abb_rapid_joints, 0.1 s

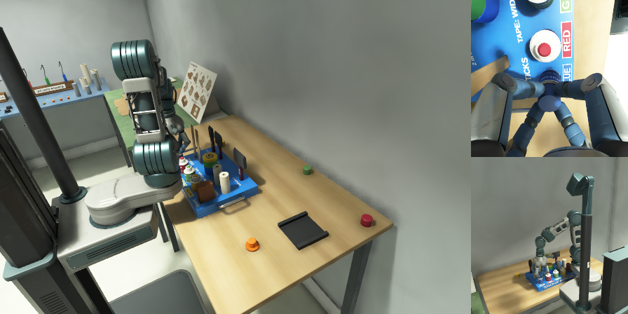R joints 12 -79 -1 131 0 47 -63, 335 236 110, 3 6 -100, -65 76 3, 24, tips 0 -22 154, 22 0 155, 0 21 155, -21 0 155. Torso joints 571. Base. Camera 132 -776 676, 35 77 -53, 88 -46 -8
MoveAbsJ [11.6,-79.0,-1.2,130.7,0.0,46.6,-62.9], vmax, fine, tool0;
g_MoveTo 24.5;
Set_thumb [0.0,-22.5,154.1];
Set_index [22.1,0.0,154.7];
Set_middle [0.0,21.0,155.2];
Set_ring [-21.4,0.0,154.9];
Set_torso [571.1];
Set_base [0.0,0.0,0.0];

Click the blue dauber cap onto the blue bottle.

MoveAbsJ [11.6,-78.9,-1.9,130.1,0.2,47.8,-63.1], vmax, fine, tool0;
g_MoveTo 9.9;
Set_thumb [0.0,7.4,134.6];
Set_index [-22.0,0.0,118.8];
Set_middle [0.0,-23.1,118.2];
Set_ring [22.5,-0.5,118.6];
